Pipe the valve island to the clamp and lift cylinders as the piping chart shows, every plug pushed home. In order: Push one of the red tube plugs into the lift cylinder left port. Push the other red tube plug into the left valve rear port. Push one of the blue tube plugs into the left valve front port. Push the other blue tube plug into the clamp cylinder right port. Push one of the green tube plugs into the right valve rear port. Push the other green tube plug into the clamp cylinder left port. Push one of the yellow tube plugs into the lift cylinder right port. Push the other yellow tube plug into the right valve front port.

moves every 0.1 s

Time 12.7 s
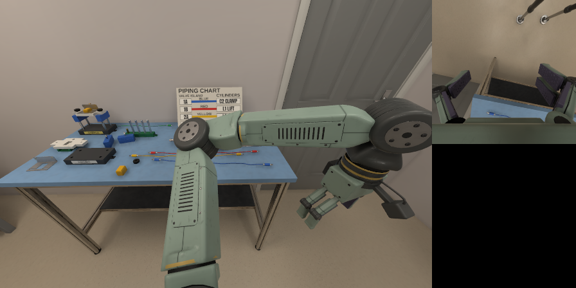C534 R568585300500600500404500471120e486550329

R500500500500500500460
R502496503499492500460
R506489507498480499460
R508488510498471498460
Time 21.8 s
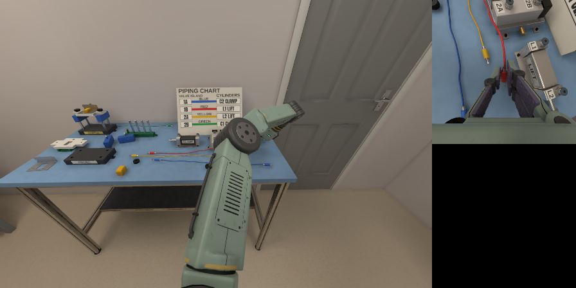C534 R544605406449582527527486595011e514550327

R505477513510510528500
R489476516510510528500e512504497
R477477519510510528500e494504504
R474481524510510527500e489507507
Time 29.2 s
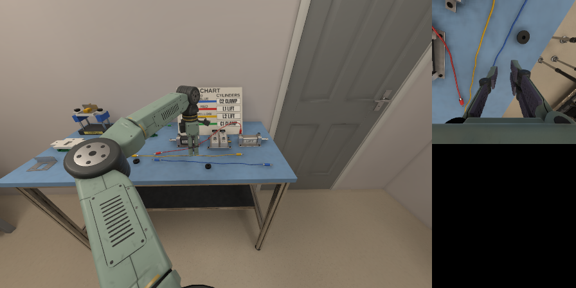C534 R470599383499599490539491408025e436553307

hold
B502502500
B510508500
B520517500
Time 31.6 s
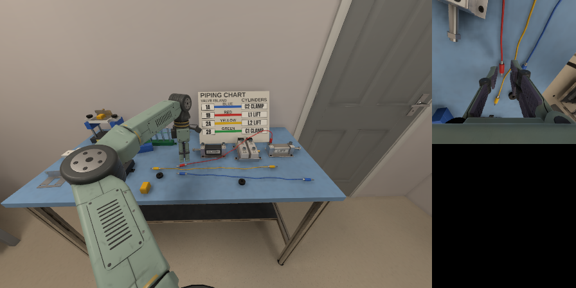C534 R460606380497598483534485407025e433557306

R501500500500500500500
R500500500
hold
R500503500500499500492
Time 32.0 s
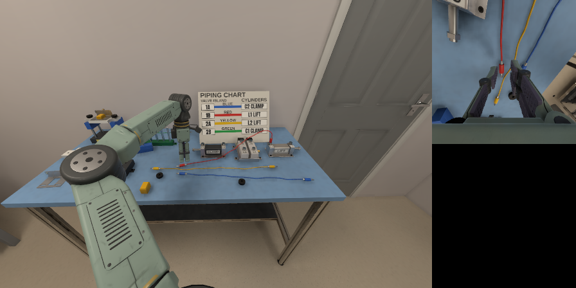C534 R460606380497598483534485407025e433557306

R500511501499496500500
R499517501499495500500
R500518501
R500515500
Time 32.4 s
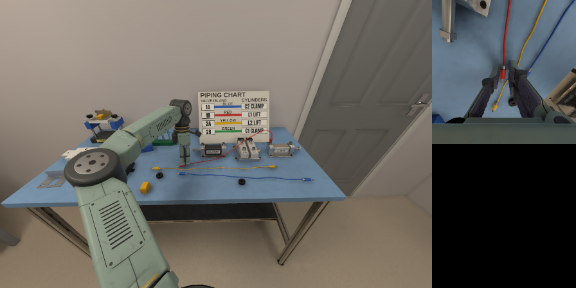C534 R460613381498598482538484409017e432559307

R500511500
R500507500
hold
hold
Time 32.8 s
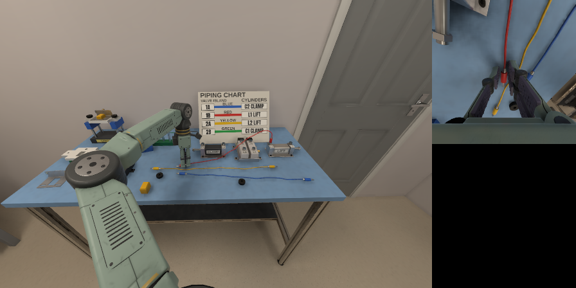C534 R460615381498598482538484409017e432561307

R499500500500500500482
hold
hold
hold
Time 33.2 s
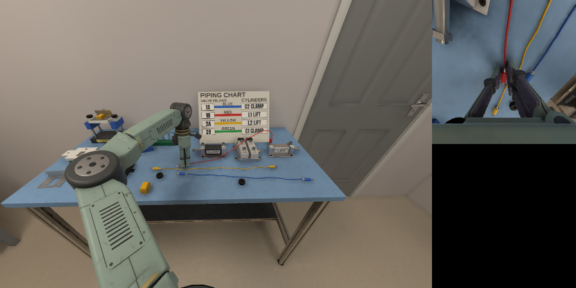C534 R460615381498598482538484409012e432561307

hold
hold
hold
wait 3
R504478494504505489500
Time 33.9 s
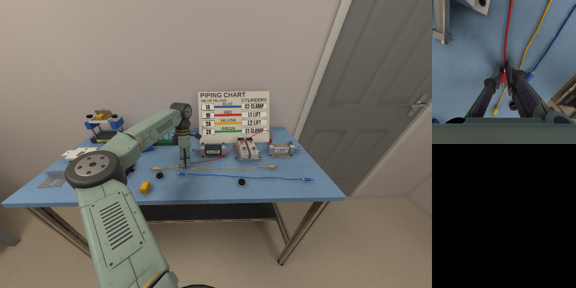C534 R460615381498598482538484409012e432561307

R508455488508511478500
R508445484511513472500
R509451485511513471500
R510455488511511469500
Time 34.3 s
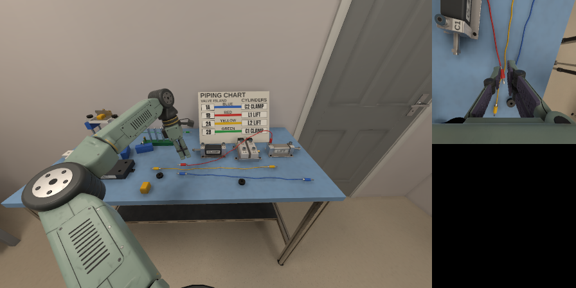C534 R463598376525597493520487403013e422562295

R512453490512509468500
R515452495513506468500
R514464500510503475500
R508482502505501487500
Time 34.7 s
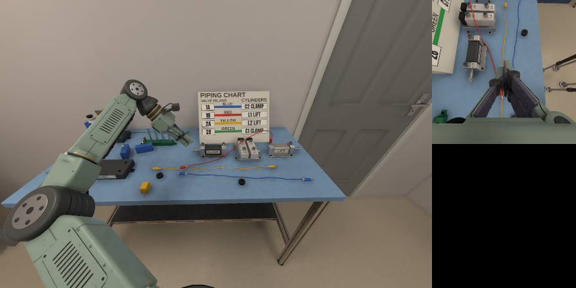C534 R469578373565576505506501400000e416571290

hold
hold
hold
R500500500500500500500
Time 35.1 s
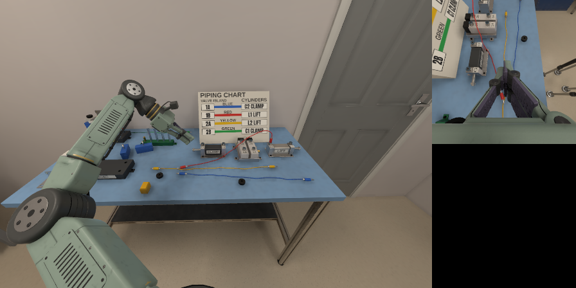C534 R469577373568573505506502400000e416571290

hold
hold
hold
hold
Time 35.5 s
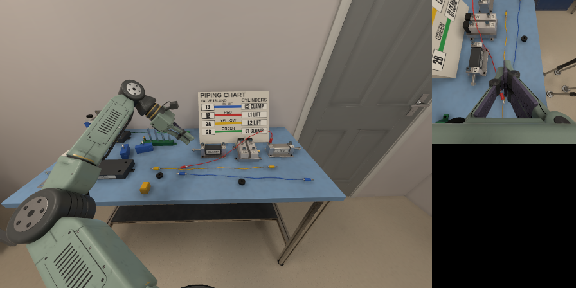C534 R469577373568574506506502400000e416571290

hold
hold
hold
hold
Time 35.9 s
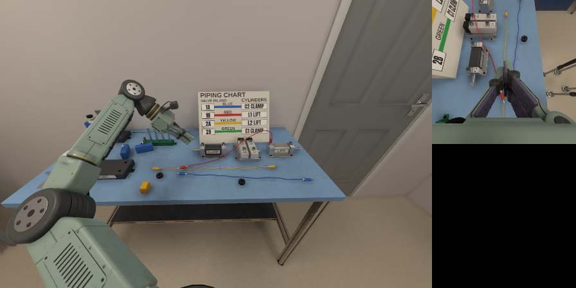C534 R469577373568574506506502400000e416571290

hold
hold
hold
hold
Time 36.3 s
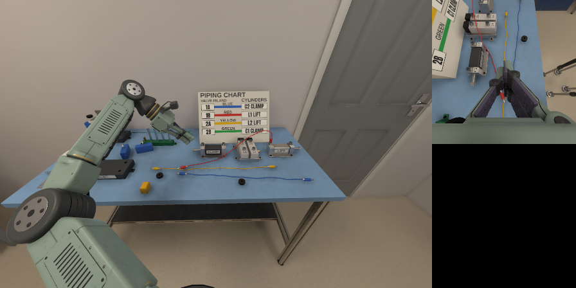C534 R469577373568574505506502400000e416571290

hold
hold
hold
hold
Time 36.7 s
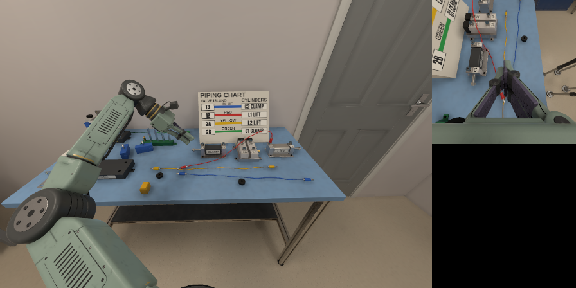C534 R469577373568574506506502400000e416571290

hold
hold
R493511507498496511526
R487523512495492522500
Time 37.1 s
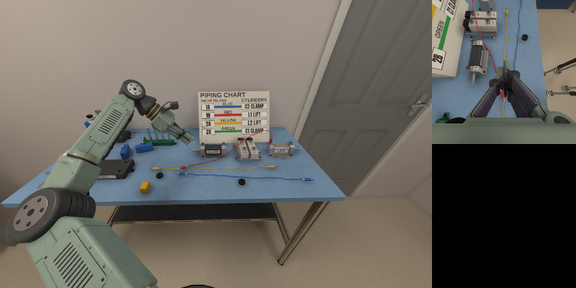C534 R469577374566575506506502400000e417570290

R492528511493490528500
R499530505493490529500
R496536497494490529500
R489542493494490529500
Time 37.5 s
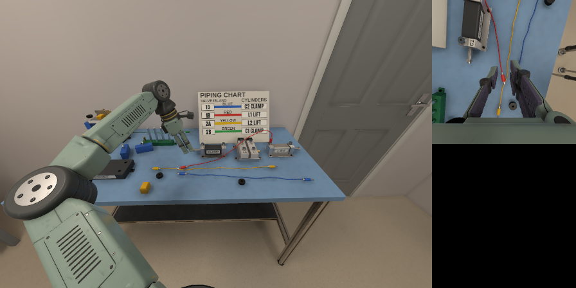C534 R467590377532595504520497402024e421559293

R487543497494490529500
R491536504495491526500
R495521505497495516500
hold
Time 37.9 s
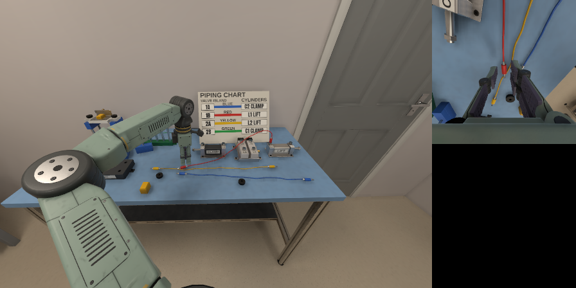C534 R462607377492600497534500406026e426554298

hold
hold
hold
hold
